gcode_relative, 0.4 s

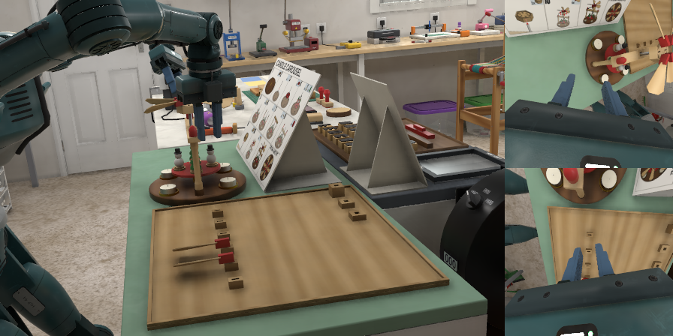R 482 -48 187, -3 11 -99, 96 29 1, 24. L 434 381 213, 25 -51 -82, -44 -82 37, 48. Base. Camera 429 -1167 450, 12 95 -29, 99 -14 -8

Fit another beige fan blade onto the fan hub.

T1 G91 G1 X5.9 Y-58.4 Z-25.4 A2.1 B5.8 C26.2 S23.7
